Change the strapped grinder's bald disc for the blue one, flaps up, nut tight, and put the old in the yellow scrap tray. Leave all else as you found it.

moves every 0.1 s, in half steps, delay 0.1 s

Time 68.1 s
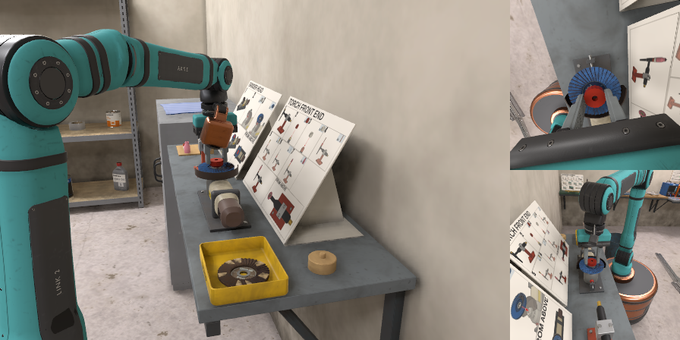C519 R473585522500600500598499520036

hold
hold
R498502498500504500500
hold
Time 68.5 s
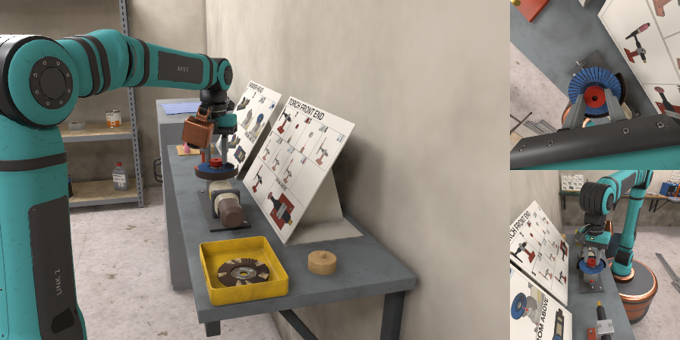C519 R473585522501600500598499481036

hold
R498502498500500500515
R498502498500500500513
hold
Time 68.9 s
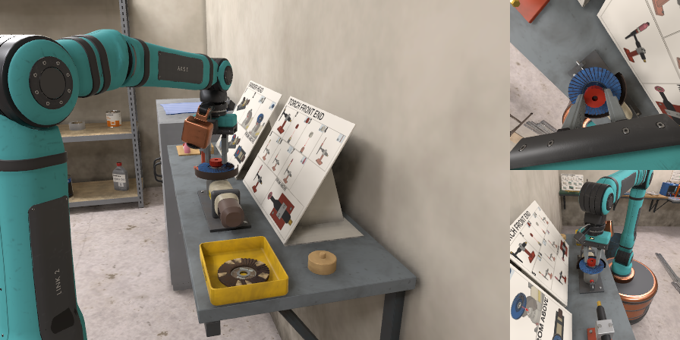C519 R473585522500600500598500480040

hold
R497496497500492500500
R497496497500454500500
R498496498500410500500
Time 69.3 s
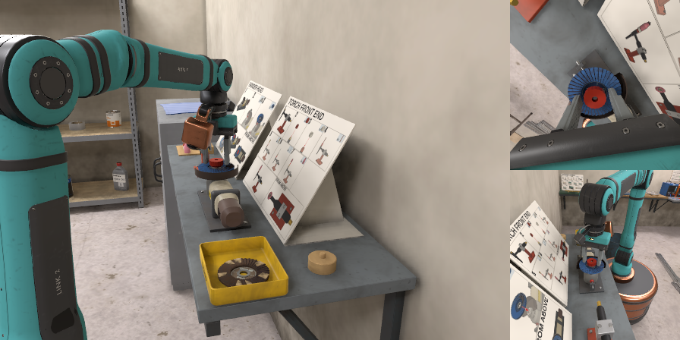C519 R473586522500600500598500481049

R498496498500378500500
R498496498500368500500
R498498498500364500500
R498498498500364500500
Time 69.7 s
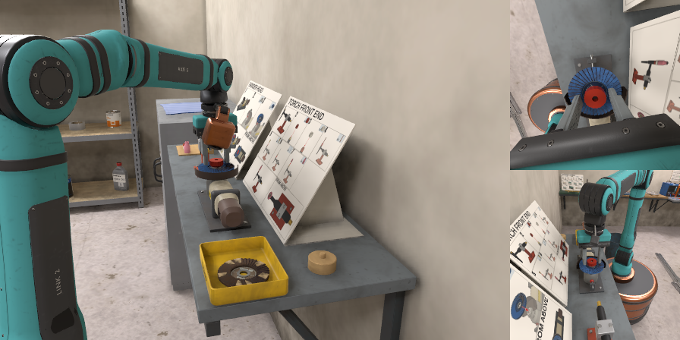C519 R473585522500600500590500544049

R498498498500364500500
R498496498500366500500
R498496498500366500500
R498496498502366500500
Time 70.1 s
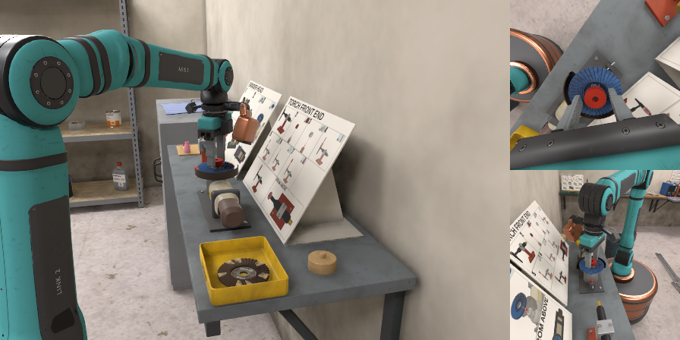C519 R473585522500600500527500596049

R498498498502366500500
R498498498502364500500
R498496498500364500500
R498496498500364500500
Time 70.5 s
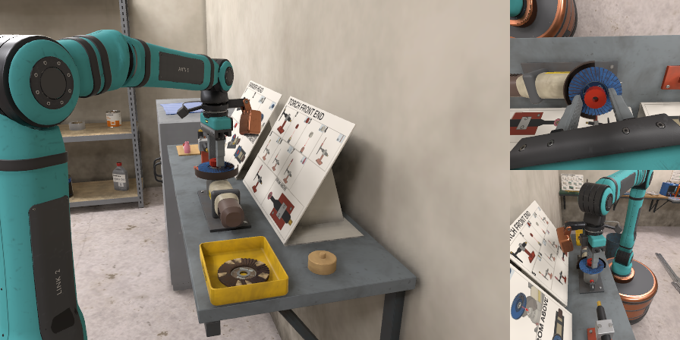C519 R473585522499600500447500585049

R498496498500366500500
R498498498502366500500
R498498498502366500500
R498498498502366500500
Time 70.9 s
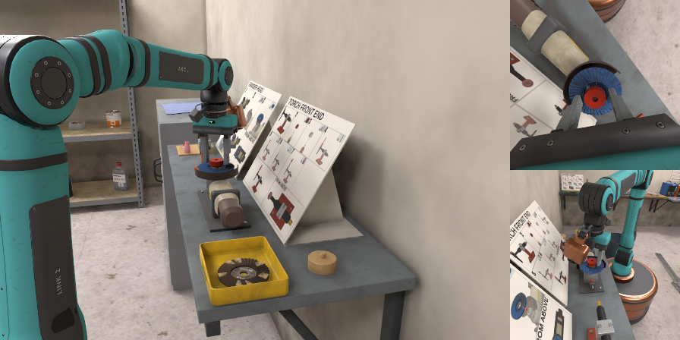C519 R473585522500600499401500517049

R498496498500366500500
R498496498500364500500
R498496498500364500500
R498498498500372500500
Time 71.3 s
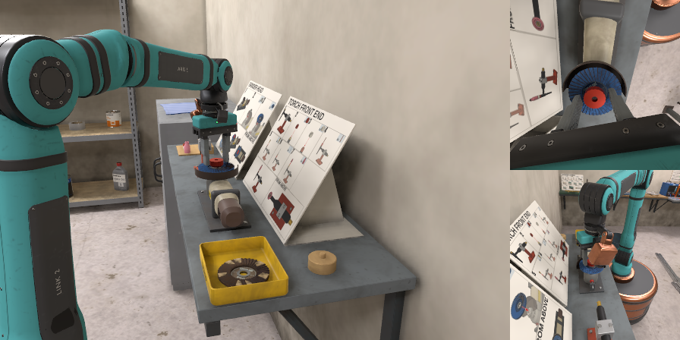C519 R473585522500600500421500438049

R498498498500412500500
R498498498500456500500
hold
R498496498500498500460
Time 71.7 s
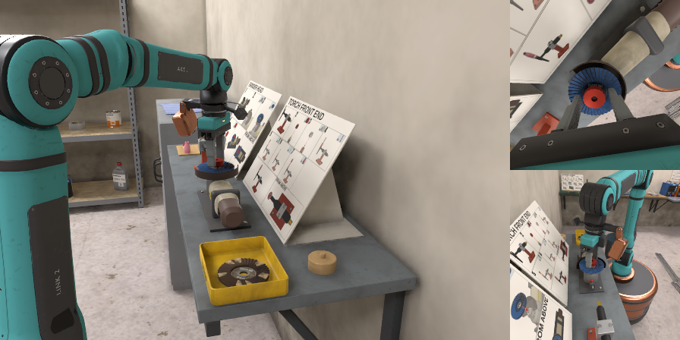C519 R473585522500600500470500405049

R498496500500502500460
R498498498500502500461
hold
R498498498500508500500
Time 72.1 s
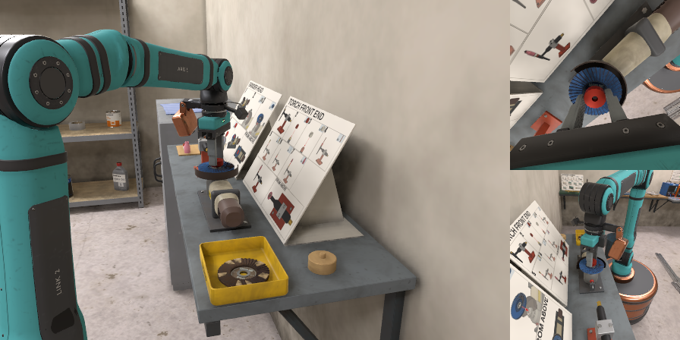C519 R473585522500600500470500405037

R498498498500546500500
R498498498500590500500
R498498498500622500500
R497498497500632500500
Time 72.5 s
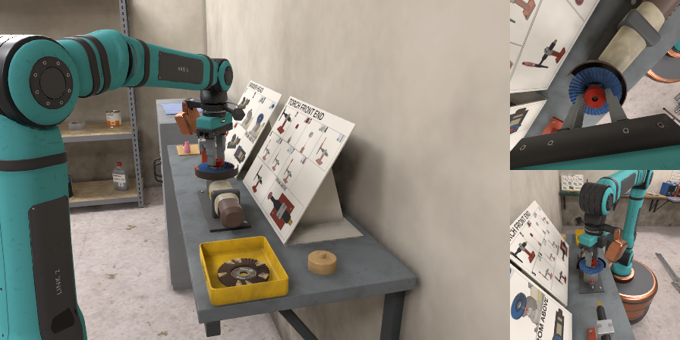C519 R473585522500600500448500415037

R497498497500634500500
R497498497500636500500
R497498497500636500500
R497498495500636500500
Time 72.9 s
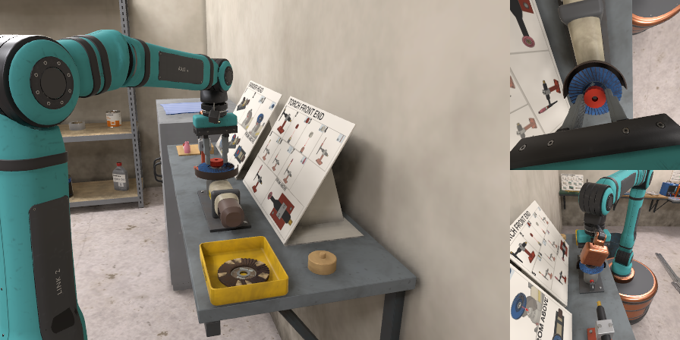C519 R473585522500600500402500480037

R497498495500634500500
R497498497500634500500
R497498497500634500500
R497498497500636500500
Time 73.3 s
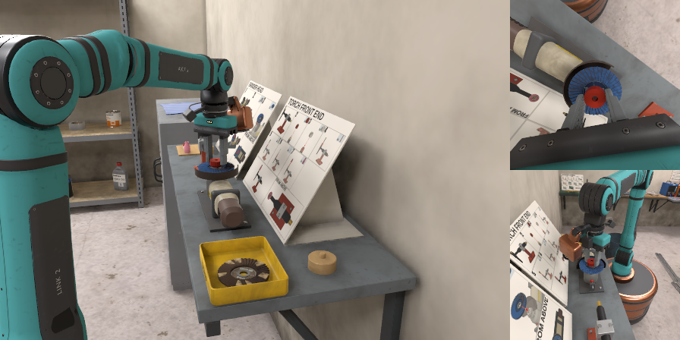C519 R473585522500600500420500560037

R497498497500636500500
R497498497500636500500
R497498497500634500500
R497498497500634500500
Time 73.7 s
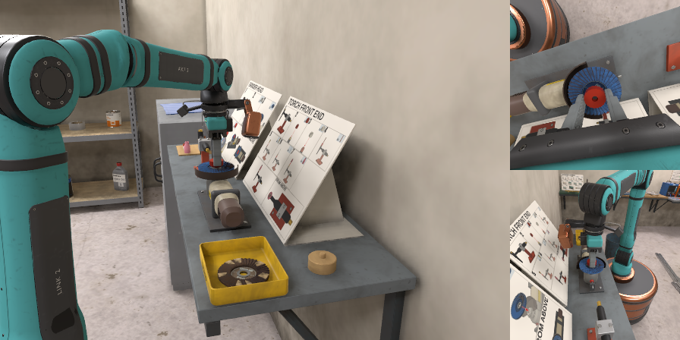C519 R473585522500600500491500600037

R497498497500634500500
R497498497500636500500
R497498497500636500500
R497498497502636500500
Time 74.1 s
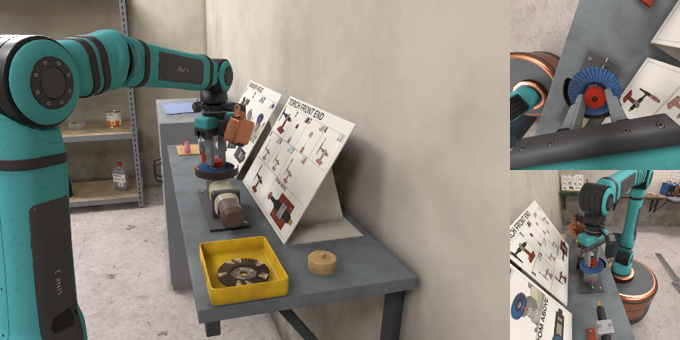C519 R473585522500600500568500574037

R497498497502634500500
R498498498500628500500
R498498498500588500500
R497498497500544500500
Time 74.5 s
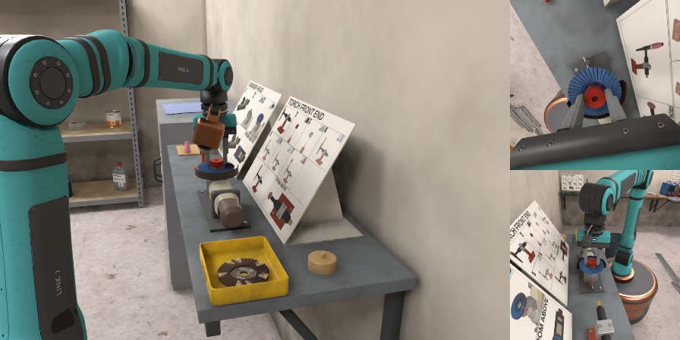C519 R473586522500600500600500500037

hold
hold
hold
R497496497500500500515
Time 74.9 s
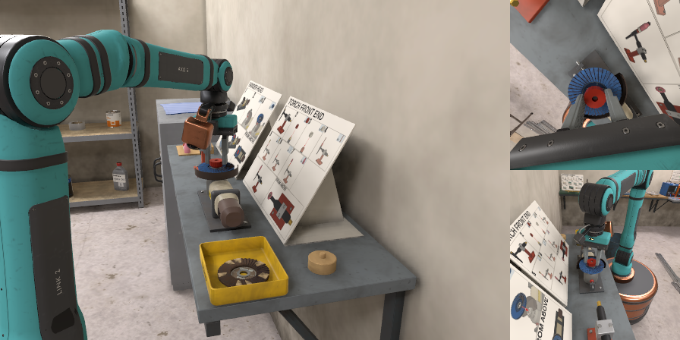C519 R473586522500600500598500480037

R498496498500500500512
hold
R498498498
R498498498500492500500
R498498498500454500500
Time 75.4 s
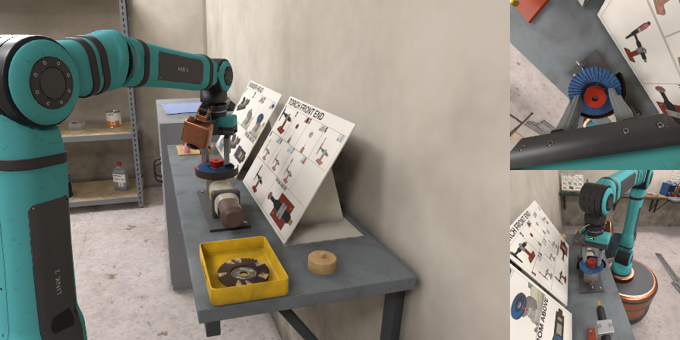C519 R473585522500600500598500480049

R498498498500408500500
R498498498500378500500
R498498498500368500500
R498496498500366500500
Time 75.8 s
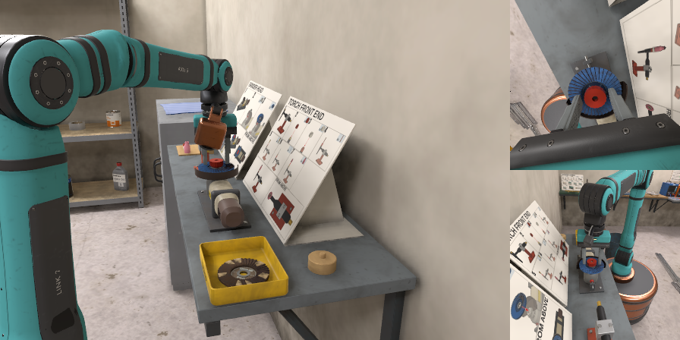C519 R473586522500600500597500525049

R498496498500364500500
R498496498500364500500
R498498498502364500500
R498498498502366500500
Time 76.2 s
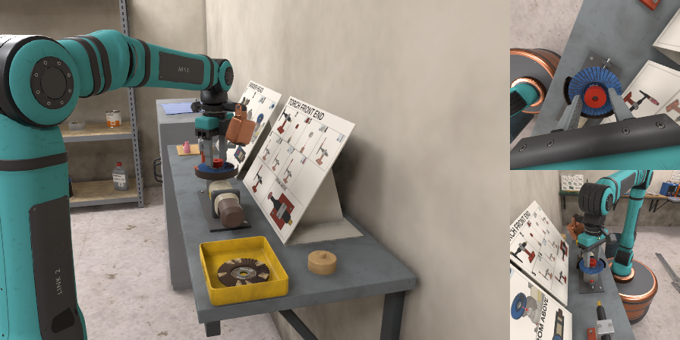C519 R473585522500600500547501588049

R498498498502366500500
R498496498500366498500
R498496498500364498500
R498496498500364500500
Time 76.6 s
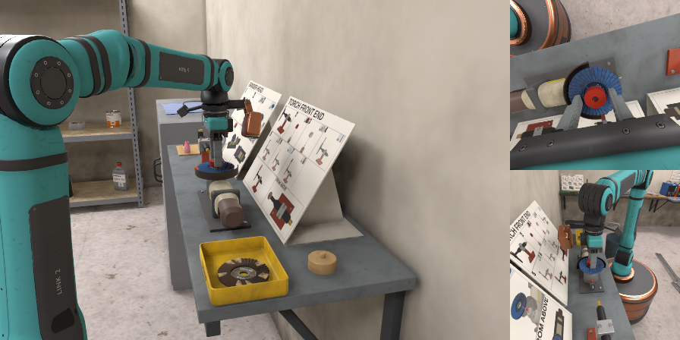C519 R473586522500600500466500594049

R498498498500366500500
R498498498502366500500
R498498498502366500500
R498496498500364500500
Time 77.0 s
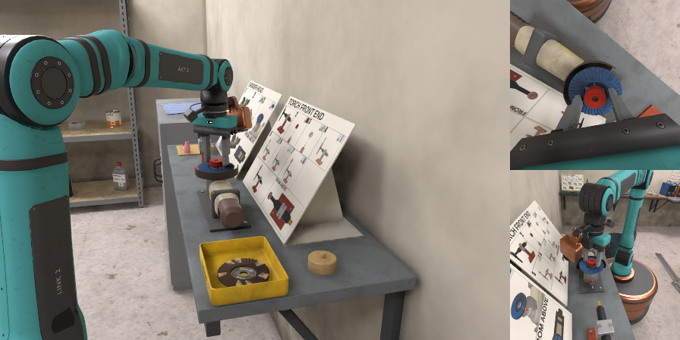C519 R473586522500600500407500537049

R498498498500364500500
R498498498500366500500
R498498498500366502500
R498496498500366500500
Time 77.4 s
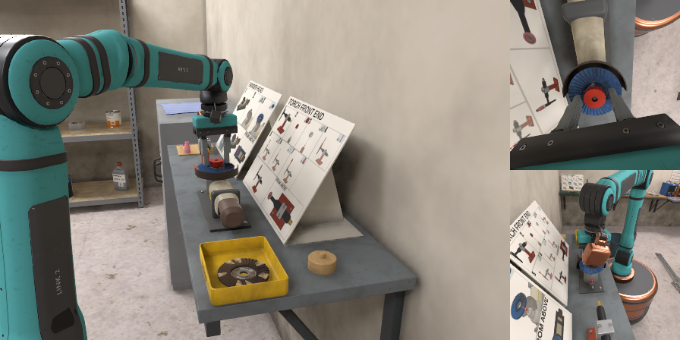C519 R473586522500600500410500456049

R498498498500372500500
R498498498500412500500
R498498498500456500500
hold
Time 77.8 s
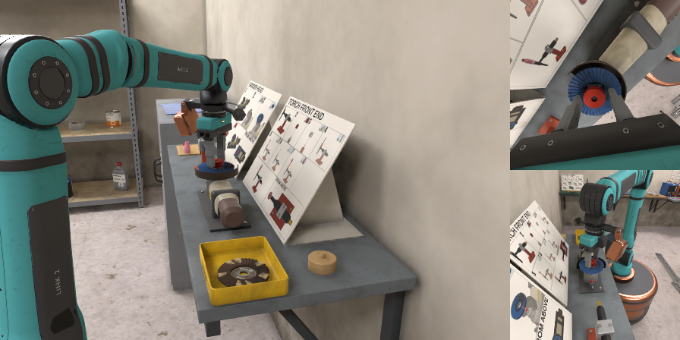C519 R473586522500600500465500406049

R498496498500498500460
R498496498500500500460
R498496498500500500462
hold
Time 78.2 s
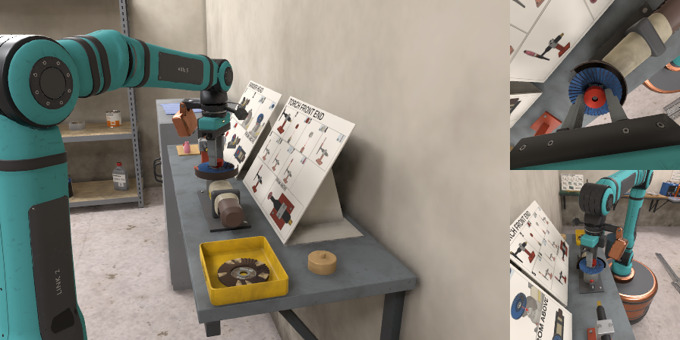C519 R473586522500600500471500404037

R497496497500508500500
R497496497500548500500
R497496497500592500500
R498498498500622500500
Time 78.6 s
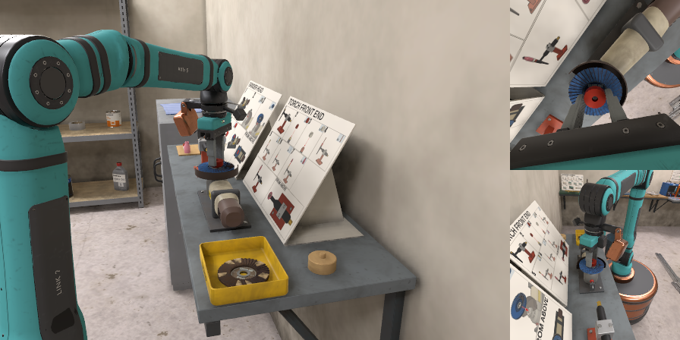C519 R473586522500600500456500410037

R498498498500632500500
R498498498500636500500
R497498497500636500500
R497498497500636500500
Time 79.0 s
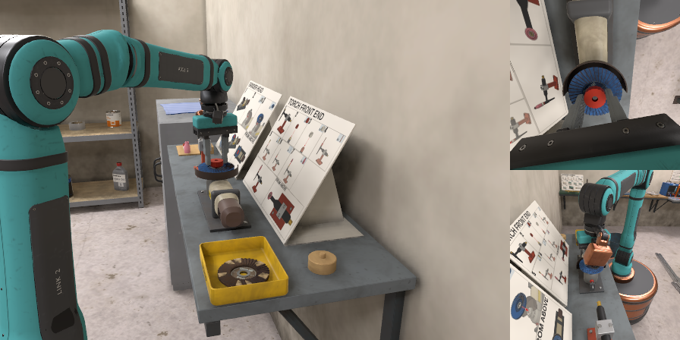C519 R473586522500600500405500470037

R497498497500636500500
R497498497500634500500
R497498497500634500500
R497498497500634500500
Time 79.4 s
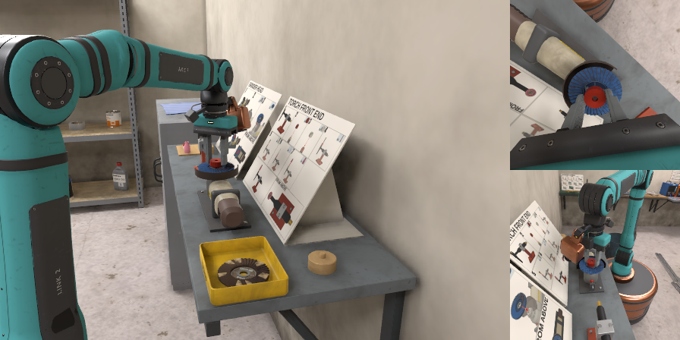C519 R473586522500600500414500551037

R497498497500636500500
R497498497500636500500
R497498497500636500500
R497498497500634500500
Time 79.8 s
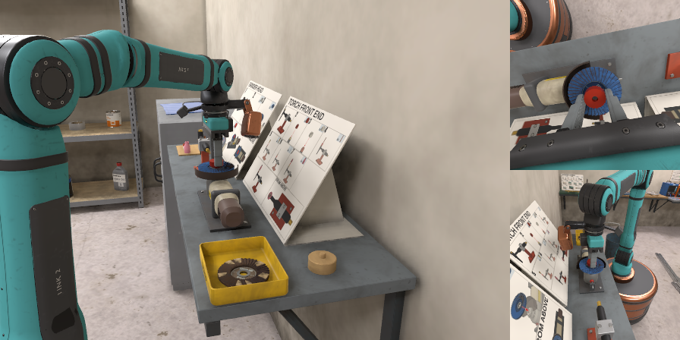C519 R473586522500600500481500598037

R497498497500634500500
R497498497500634500500
R497498497500636500500
R497498497500636500500
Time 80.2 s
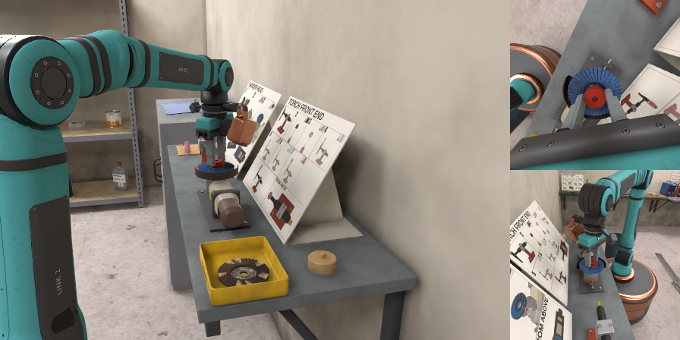C519 R473586522500600500560500580037

R497498497500636500500
R498498498500634500500
R498498498500628500500
R498496498500588500500
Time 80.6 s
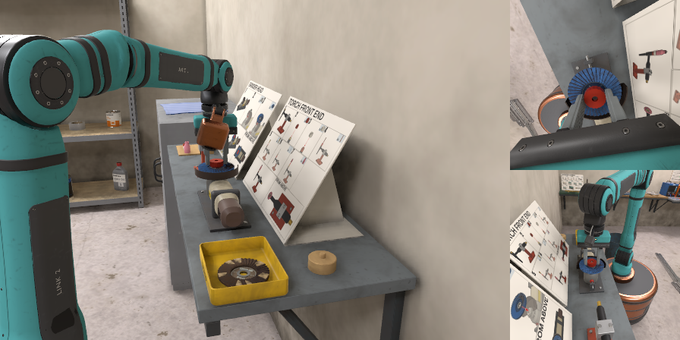C519 R473586522500600500600500510037

R497496497500544500500
hold
hold
hold
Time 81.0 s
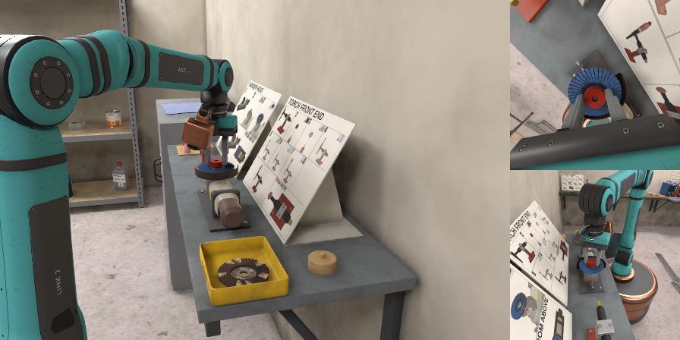C519 R473586522500600500598500480037

R497496497500500500514
R498496498500500500512
hold
R498498498
R498498498500492500500
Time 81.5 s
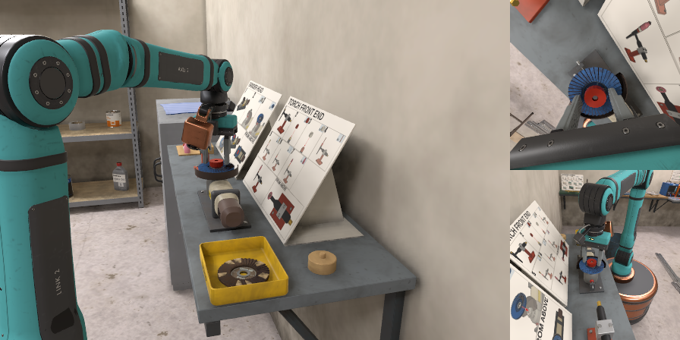C519 R473586522500600500598500480049

R498498498500456500500
R498498498500414500500
R498498498500384498500
R498498498500374498500
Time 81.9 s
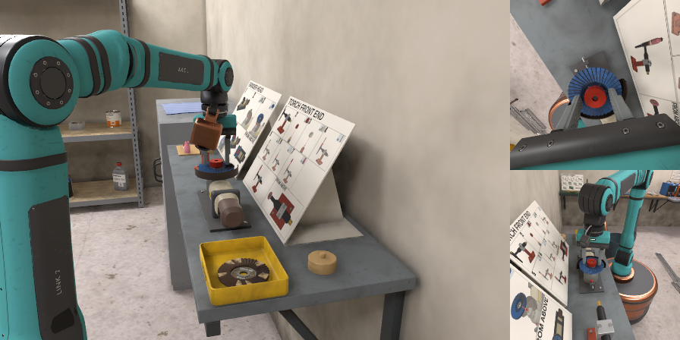C519 R473586522499600500599501513049

R498496498500372498500
R498496498500370500500
R498496498500370500500
R498498498500372500500
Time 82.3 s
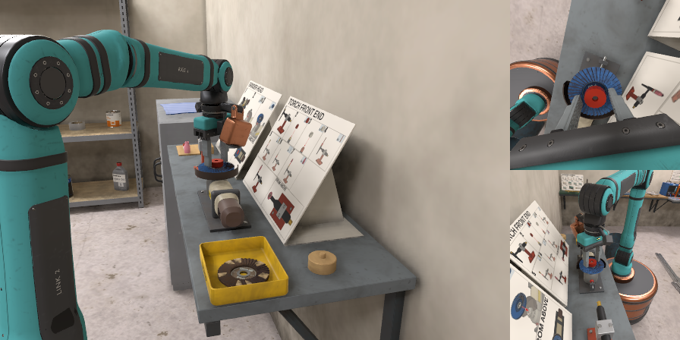C519 R473586522500600500560500580049

R498498498500372500500
R498498498500372500500
R498498498500372500500
R498496498502372500500
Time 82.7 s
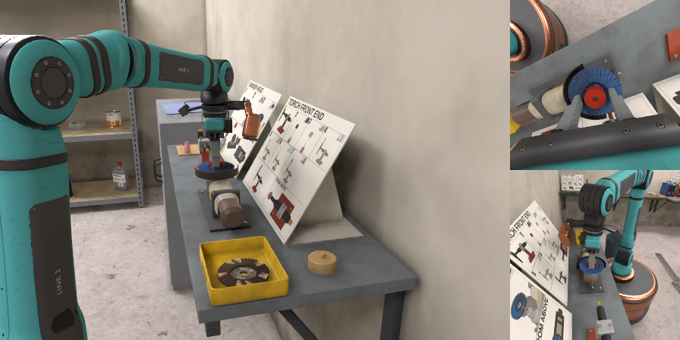C519 R473586522500600499485501599049

R498496498502372500500
R498496498502372500500
R498498498500372500500
R498498498500372500500
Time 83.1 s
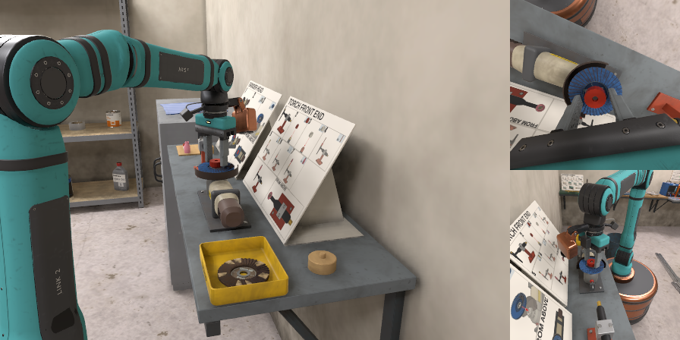C519 R473586522500600500419500558049

R498498498500372500500
R498498498502370500500
R498496498502370500500
R498496498500372500500
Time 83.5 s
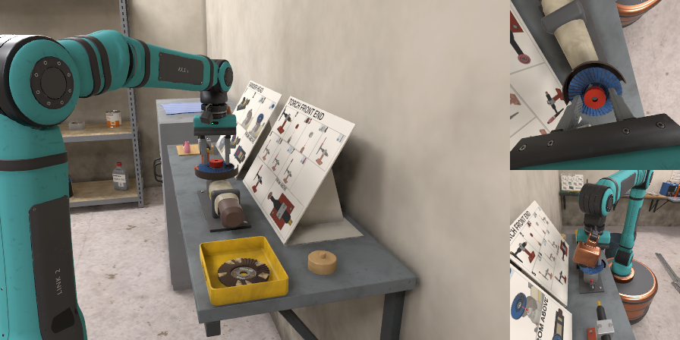C519 R473586522500600500402500482049

R498496498500372500500
R498498498500372500500
R498498498500372500500
R498498498500372500500
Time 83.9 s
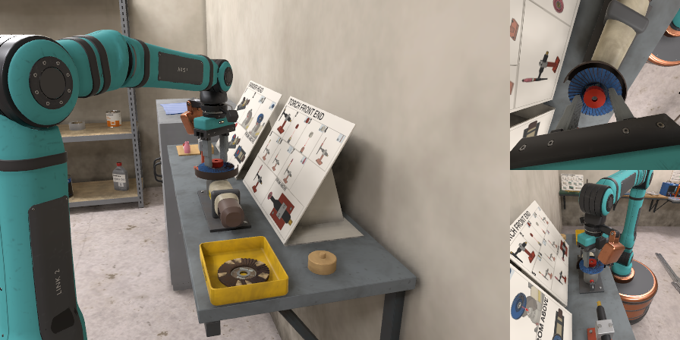C519 R473586522500600500444500417049

R498498500500372500500
R498498498498372500500
R498498498498372500500
R498496498498378500500
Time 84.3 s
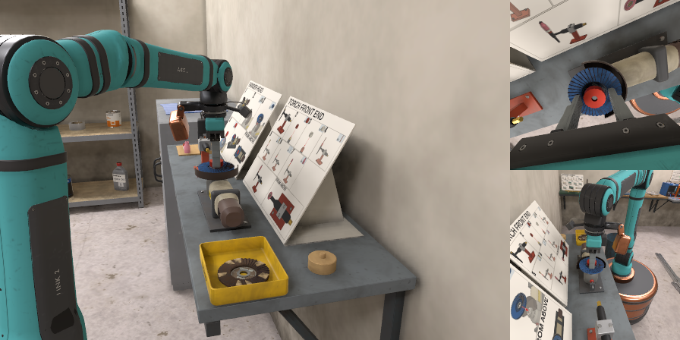C519 R473586522500600500520500402049

R498496498500416500500
R498496498500458500500
R498498498
R498498500500498500460
